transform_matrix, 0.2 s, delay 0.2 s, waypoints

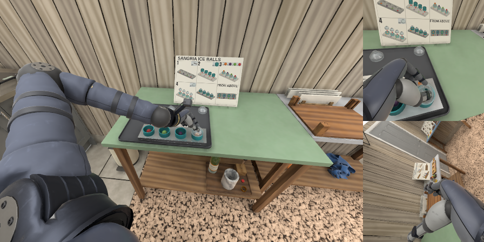R 421 -356 496, 89 45 7, 45 -85 -29, 96, tips 15 -12 123, 21 106 124, 4 106 125, -13 107 122, -28 104 102. L 538 245 89, 35 -56 -75, -85 -53 0, 7, tips 16 -30 125, 16 -59 126, 7 -44 66, -10 -42 58, -22 -41 53. Base. Head 34 41. Camera 120 47 515, 63 42 -65, 56 -83 0
right matrix: 0.068 0.448 0.892 0.421 -0.287 -0.847 0.447 -0.356 0.955 -0.286 0.071 0.496; gripper: 0.096; thumb: 0.015 -0.012 0.123; index: 0.021 0.106 0.124; middle: 0.004 0.106 0.125; ring: -0.013 0.107 0.122; little: -0.028 0.104 0.102
left matrix: 0.397 -0.848 0.350 0.538 -0.637 -0.530 -0.560 0.245 0.661 0.000 -0.751 0.089; gripper: 0.007; thumb: 0.016 -0.030 0.125; index: 0.016 -0.059 0.126; middle: 0.007 -0.044 0.066; ring: -0.010 -0.042 0.058; little: -0.022 -0.041 0.053
base: 0.000 0.000 0.000
head: 0.595 0.710

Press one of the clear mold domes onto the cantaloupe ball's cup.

right matrix: 0.067 0.448 0.891 0.421 -0.287 -0.847 0.447 -0.356 0.955 -0.286 0.072 0.495
left matrix: 0.398 -0.848 0.349 0.537 -0.637 -0.530 -0.560 0.245 0.660 0.001 -0.751 0.088; gripper: 0.014; thumb: 0.016 -0.025 0.125; index: 0.016 -0.063 0.126; middle: 0.007 -0.045 0.064; ring: -0.010 -0.042 0.057; little: -0.021 -0.042 0.053
head: 0.585 0.708
